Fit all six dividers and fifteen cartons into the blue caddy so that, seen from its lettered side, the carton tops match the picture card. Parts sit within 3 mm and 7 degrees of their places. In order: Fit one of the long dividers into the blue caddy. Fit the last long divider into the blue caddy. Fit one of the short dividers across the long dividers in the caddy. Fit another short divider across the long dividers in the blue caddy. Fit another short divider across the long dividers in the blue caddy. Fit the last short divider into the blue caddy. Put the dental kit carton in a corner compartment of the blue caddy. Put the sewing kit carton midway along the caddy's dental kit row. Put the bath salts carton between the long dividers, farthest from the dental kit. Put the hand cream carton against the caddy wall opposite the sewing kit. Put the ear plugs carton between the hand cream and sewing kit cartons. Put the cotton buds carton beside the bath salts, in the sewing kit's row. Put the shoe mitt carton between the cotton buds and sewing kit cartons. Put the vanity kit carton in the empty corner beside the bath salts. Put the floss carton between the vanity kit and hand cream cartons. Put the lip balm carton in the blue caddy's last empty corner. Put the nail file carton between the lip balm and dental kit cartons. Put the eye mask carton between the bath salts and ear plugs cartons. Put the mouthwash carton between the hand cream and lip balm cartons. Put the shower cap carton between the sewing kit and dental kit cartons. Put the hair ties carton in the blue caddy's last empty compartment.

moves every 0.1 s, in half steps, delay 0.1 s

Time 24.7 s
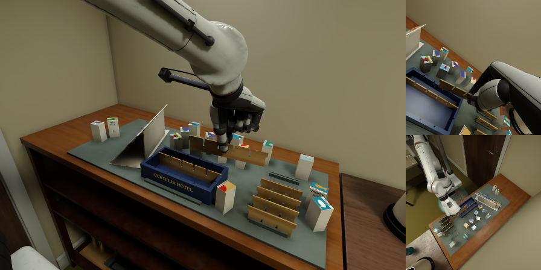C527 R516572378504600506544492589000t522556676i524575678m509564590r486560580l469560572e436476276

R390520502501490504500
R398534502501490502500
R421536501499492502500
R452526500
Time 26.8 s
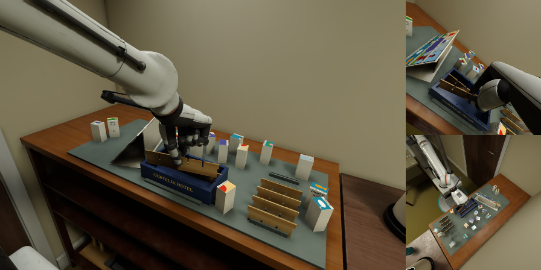C527 R489585378504600504538495592000t522557676i524575678m509564589r485561579l469560572e429477264

R498524494500518500500
R497514497500522500500
R499508496500522500500
R500504500502518499500
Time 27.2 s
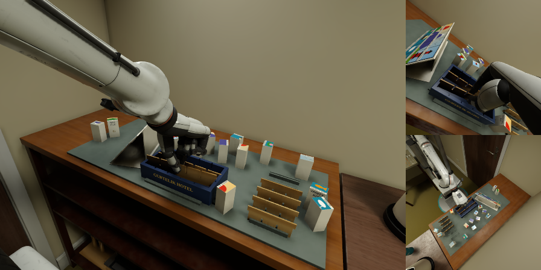C527 R489590377504600504548495587000t522557676i524575678m509564589r485561579l469560572e431477265

R500504500502512499500
R500504500499506498500
R502504501
R504504505
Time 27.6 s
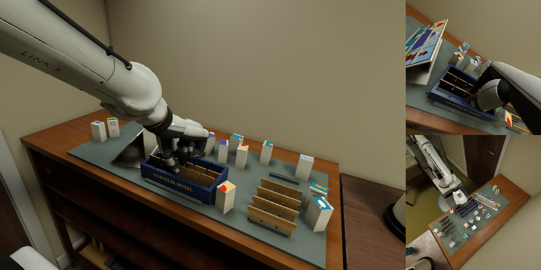C527 R489591377505600504557494582000t522557676i524575678m509564589r485561579l469560572e432477265

R504502505
R504502505
R506504505t503513496
R506504505
